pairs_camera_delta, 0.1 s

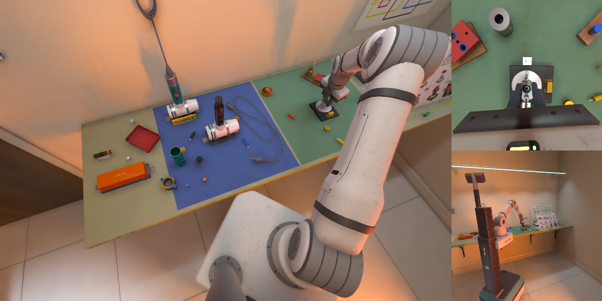R 470 -226 888, 19 36 91, 44 80 -41, 20. Base. Head 28 63. Camera 739, 0 -45 -89

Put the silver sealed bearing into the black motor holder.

position x=-1 y=+1 z=+2 grip=-20 | base forward=+0 left=+0 turn_left=+0.0
